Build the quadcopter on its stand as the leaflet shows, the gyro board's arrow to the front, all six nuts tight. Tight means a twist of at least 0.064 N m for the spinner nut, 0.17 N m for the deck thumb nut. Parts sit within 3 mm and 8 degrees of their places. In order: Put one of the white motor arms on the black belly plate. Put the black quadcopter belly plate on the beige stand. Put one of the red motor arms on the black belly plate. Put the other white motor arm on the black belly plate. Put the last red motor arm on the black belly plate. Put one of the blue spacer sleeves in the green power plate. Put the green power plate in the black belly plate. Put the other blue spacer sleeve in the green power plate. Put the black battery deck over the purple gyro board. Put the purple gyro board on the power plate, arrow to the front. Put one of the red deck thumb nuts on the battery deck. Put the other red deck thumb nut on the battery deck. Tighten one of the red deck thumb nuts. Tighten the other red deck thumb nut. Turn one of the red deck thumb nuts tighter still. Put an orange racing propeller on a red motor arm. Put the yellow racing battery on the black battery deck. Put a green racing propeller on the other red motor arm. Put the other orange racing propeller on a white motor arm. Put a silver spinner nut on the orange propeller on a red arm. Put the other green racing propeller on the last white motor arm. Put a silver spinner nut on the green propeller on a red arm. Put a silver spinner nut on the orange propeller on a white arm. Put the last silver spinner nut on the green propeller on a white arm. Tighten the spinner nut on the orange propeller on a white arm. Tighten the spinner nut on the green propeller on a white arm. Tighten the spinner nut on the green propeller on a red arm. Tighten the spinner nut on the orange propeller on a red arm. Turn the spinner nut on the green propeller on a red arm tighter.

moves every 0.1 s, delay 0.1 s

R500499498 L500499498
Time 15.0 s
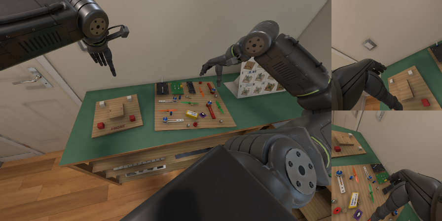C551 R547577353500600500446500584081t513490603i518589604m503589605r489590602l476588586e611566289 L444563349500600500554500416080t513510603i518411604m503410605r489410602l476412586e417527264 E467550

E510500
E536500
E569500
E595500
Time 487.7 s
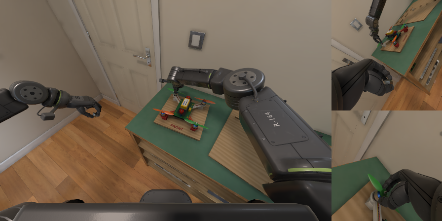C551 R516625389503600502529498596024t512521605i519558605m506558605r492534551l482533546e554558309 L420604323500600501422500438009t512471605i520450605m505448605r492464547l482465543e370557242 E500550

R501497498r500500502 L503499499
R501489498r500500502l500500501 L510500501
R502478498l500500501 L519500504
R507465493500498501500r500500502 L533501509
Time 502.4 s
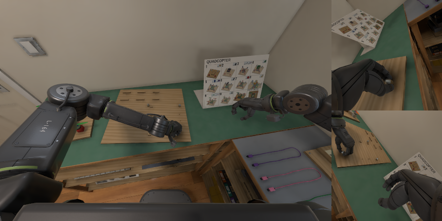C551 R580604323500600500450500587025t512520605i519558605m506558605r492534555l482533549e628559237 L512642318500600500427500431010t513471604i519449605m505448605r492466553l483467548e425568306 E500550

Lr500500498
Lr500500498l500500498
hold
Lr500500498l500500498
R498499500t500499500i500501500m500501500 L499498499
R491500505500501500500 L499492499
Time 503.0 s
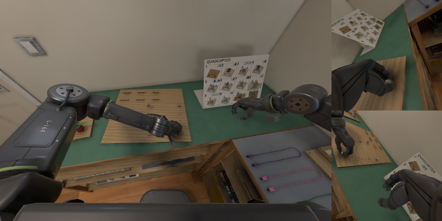C551 R580604323500600500450500587025t512520605i519558605m506558605r492534555l482533549e628559237 L512642318500600500427500431010t513472604i519450605m506449605r492467550l482467545e425568306 E500550

R482500513500503500500 L499484499r500499498l500499499
R470501524500505500500 L499476500
R459502533500506500500 L499468500e498476501
R452502539500507500500 L499455500e498466500
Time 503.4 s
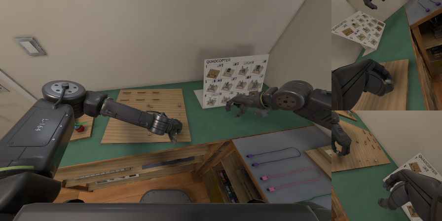C551 R569606332500600499455500590027t512519605i520559605m506559605r492534555l482533549e626554249 L512633319500600500428500431010t513472604i519450605m506449605r492466548l482466544e424563306 E500550

R448502542501508500500 L497444500r499499499l500499499e496456498
R448502543501509500500 L488439499
R447502543501509500500 L477440499t501490497i500504499m499506498
R446502542501509500500 L459454499500501501500t501489496i500505498m499507497r500499499
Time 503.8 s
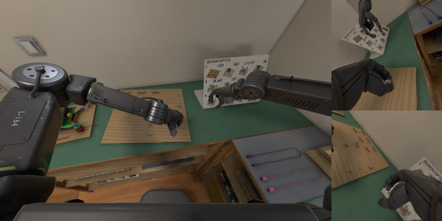C551 R554607345500600499464501593027t512519605i520559605m506559605r492534555l482533549e615546272 L508616319500600500428500431009t513472604i520450605m505449605r491465547l482465543e419548304 E500550

R446501543501508500500 L445469501500502501500
R446502543502508500500e448494552 L435483502e439487461
R447504543502508500500 L431491502500502500500e439495455
R450511541502508500500 L430495501e442501450
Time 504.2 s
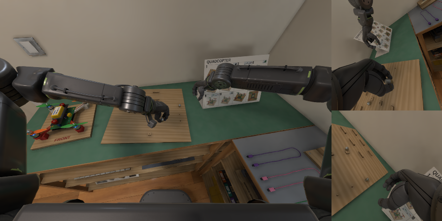C551 R534608362500600499474501597027t512519605i520559605m506559605r492534555l482533549e599543291 L486606320500600501426501433008t513471604i521450605m505450605r492464547l482465543e400542291 E500550

R454521538501508500500 L430497501499502500500e445505446
R465536529501506500500 L430498501e452509444
R477546519501504500500 L430497502e458513443
R489544509 L431497502500501501500e464517443
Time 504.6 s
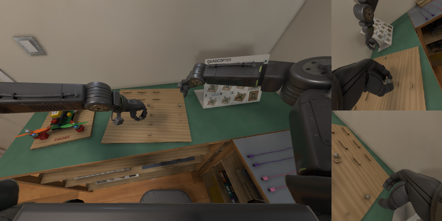C551 R523618371500600499480502598027t512519605i520559605m506559605r492534555l482533549e583548302 L465606320501600500425500434008t513471604i521450605m505450605r492464547l482465543e382545272 E500550

R497535503 L431497502500502501500e470519444
R501521500 L431498501
L431497502500502501500
R501502499 L432497502
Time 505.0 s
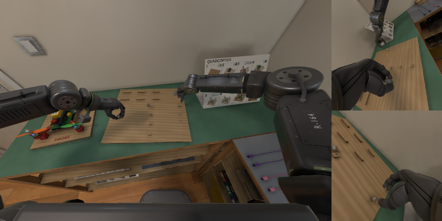C551 R522627373500600499481501598027t512519605i520559605m506559605r492534555l482533549e580554304 L438604322500600501424501436008t513471604i521450605m505450605r492464547l482465543e372552252 E500550

L435498502500502501500
L447499501
L461499500
L477499499
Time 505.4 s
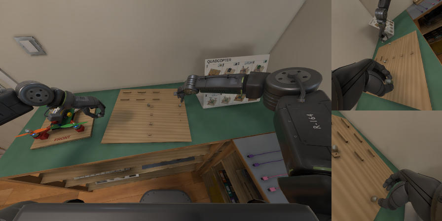C551 R522627373500600500481501598027t512519605i520559605m506559605r492534555l482533549e580554304 L421604323500600501423501437008t513471604i521450605m505450605r492464547l482465543e370557242 E500550

L490499499
Lt500494499i498504499m501504499
hold
Lt500493498
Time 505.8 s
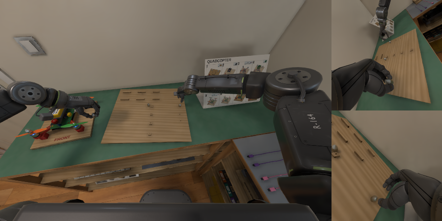C551 R522627373500600500481501598027t512519605i520559605m506559605r492534555l482533549e580554304 L418604323500600501423500437009t513472605i520450605m505450605r492464547l482465543e370558241 E500550

hold
hold
R502499499 L502499499
R503500499 L503499499
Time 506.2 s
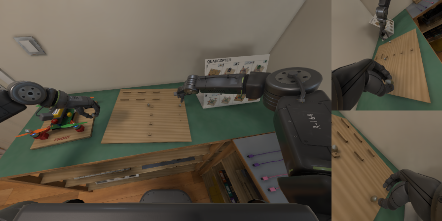C551 R522627373500600500481501598027t512519605i520559605m506559605r492534555l482533549e580554304 L419604323500600501423500437009t513472604i520450605m506450605r492464547l482465543e370558241 E500550

hold
hold
hold
R501507498
R501515498501500501500
